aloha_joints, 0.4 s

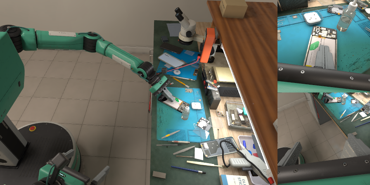R joints 55 58 -18 94 110 -88 143, 603 -360 279, 31 77 -56, 93 -36 1, 110. L joints 74 26 -79 60 -106 28 2, 894 125 24, 71 -45 -54, -54 -84 -1, 0. Torso joints 461. Camera 761 -604 832, -4 69 -73, 100 6 0
[1.286, 0.449, -1.385, 1.045, -1.850, 0.487, 0.027, 0.00, 0.968, 1.015, -0.321, 1.645, 1.925, -1.539, 2.492, 1.00, 0.461]

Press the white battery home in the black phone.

[1.347, 0.543, -1.378, 1.210, -1.899, 0.588, 0.142, 0.67, 0.967, 1.018, -0.318, 1.650, 1.928, -1.539, 2.494, 1.00, 0.461]
